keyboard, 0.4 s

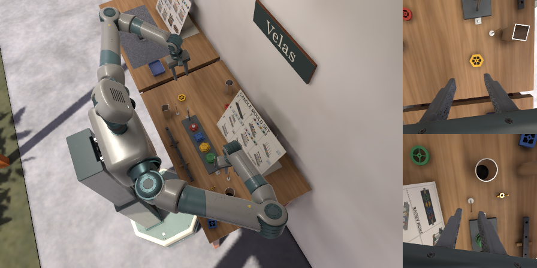R 69 1331 457, 0 100 0, -98 0 -19, 34. L -195 1273 1028, 1 100 0, -90 0 -45, 60. Base. Camera 2335, -5 89 45, 100 6 0

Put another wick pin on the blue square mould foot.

R> a4 f12 w1
